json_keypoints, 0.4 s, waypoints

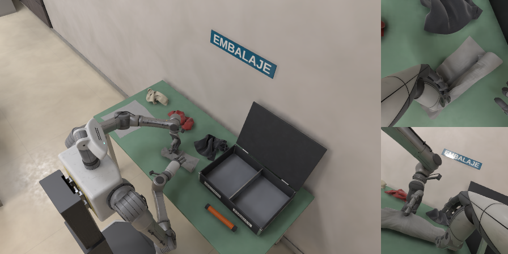R 552 -2 86, 65 26 -72, 74 0 67, 62, tips 12 12 134, 25 90 135, 7 90 136, -11 90 131. L 597 116 44, -79 -25 -55, -57 0 82, 0, tips 18 -44 133, 24 -58 135, 6 -58 135, -11 -65 130. Base. Camera -128 -791 1603, 47 47 -75, 73 -69 2
{"right": {"points": [474.5, -33.5, 171.6, 521.6, -2.2, 58.1, 582.5, -2.4, 112.9], "thumb": [12.3, 11.9, 133.9], "index": [24.7, 89.9, 135.4], "middle": [6.6, 90.2, 135.5], "ring": [-11.2, 90.3, 131.1]}, "left": {"points": [692.0, 146.3, 110.6, 591.1, 115.7, 52.6, 602.5, 115.7, 36.1], "thumb": [17.6, -43.8, 132.7], "index": [24.2, -58.3, 134.8], "middle": [6.4, -58.4, 134.7], "ring": [-11.1, -64.6, 130.3]}, "base": [0.0, 0.0, 0.000]}

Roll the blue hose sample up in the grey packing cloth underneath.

{"right": {"points": [474.3, -33.4, 171.7, 521.6, -2.1, 58.3, 582.2, -2.3, 112.9], "thumb": [12.1, 12.2, 133.9], "ring": [-11.2, 90.3, 131.7]}, "left": {"points": [691.8, 146.3, 110.7, 590.2, 115.7, 53.5, 603.0, 115.7, 35.1], "thumb": [16.0, -37.5, 132.9], "index": [24.8, -64.4, 134.7], "middle": [6.7, -67.5, 135.2], "ring": [-11.1, -71.2, 131.4]}, "base": [-0.1, 0.0, 0.000]}
